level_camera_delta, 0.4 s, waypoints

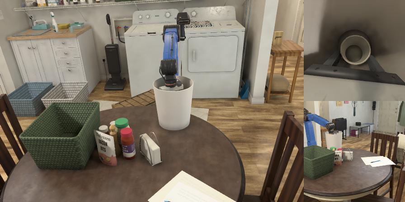R 78 723 1247, 5 99 -12, -94 0 -35, 85. Camera 1542, -3 46 89, 100 7 0

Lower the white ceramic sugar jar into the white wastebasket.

R490507526523500509496
